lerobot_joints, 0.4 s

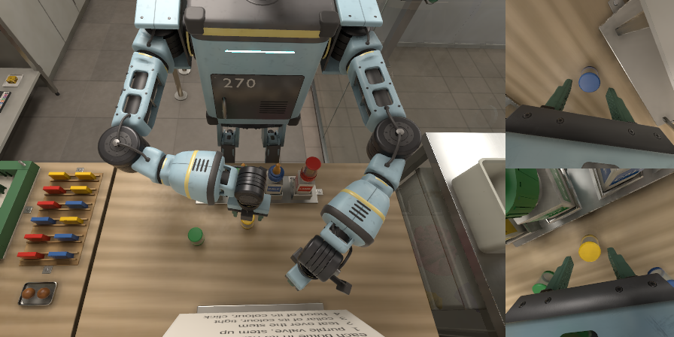R joints 83 17 -89 96 -105 88 90, 409 -25 81, 1 0 -100, 18 98 0, 64. L joints 95 13 -103 57 94 -77 -97, 576 118 86, 0 1 -100, 64 -77 -1, 64. Torso joints 513. Base. Camera 678 -50 863, -48 5 -88, 2 100 4
{"right_j1.pos": 83.4, "right_j2.pos": 17.0, "right_j3.pos": -89.3, "right_j4.pos": 96.4, "right_j5.pos": -105.3, "right_j6.pos": 88.1, "right_j7.pos": 89.8, "right_grip.pos": 58, "left_j1.pos": 94.5, "left_j2.pos": 13.1, "left_j3.pos": -102.6, "left_j4.pos": 56.5, "left_j5.pos": 93.5, "left_j6.pos": -77.0, "left_j7.pos": -96.8, "left_grip.pos": 58, "t1.pos": 512.7, "forward.pos": 0.0, "left.pos": 0.0, "turn_left.pos": 0.0}

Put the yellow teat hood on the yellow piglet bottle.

{"right_j1.pos": 83.0, "right_j2.pos": 17.0, "right_j3.pos": -89.6, "right_j4.pos": 96.3, "right_j5.pos": -105.7, "right_j6.pos": 87.7, "right_j7.pos": 89.7, "right_grip.pos": 58, "left_j1.pos": 94.4, "left_j2.pos": 13.2, "left_j3.pos": -102.7, "left_j4.pos": 56.6, "left_j5.pos": 93.4, "left_j6.pos": -76.8, "left_j7.pos": -96.7, "left_grip.pos": 58, "t1.pos": 512.7, "forward.pos": 0.0, "left.pos": 0.0, "turn_left.pos": 0.0}
